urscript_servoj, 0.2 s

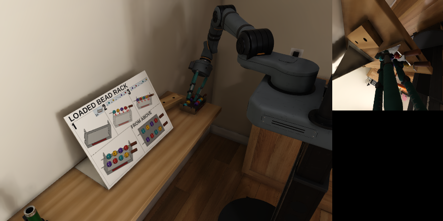R joints 11 35 76 77 11 77 -91, 511 -129 44, 1 70 -72, -1 -72 -70, 34. Torso joints 887. Base. Camera 17 854 724, 45 -68 -57, -84 -54 -2
servoj([0.1979, 0.6039, 1.3337, 1.3417, 0.1901, 1.3429, -1.5863])
rq_move(186)
set_torso([0.887])
set_base([0.000, 0.000, 0.0000])

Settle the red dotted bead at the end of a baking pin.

servoj([0.2219, 0.5876, 1.3372, 1.3153, 0.1702, 1.3690, -1.5855])
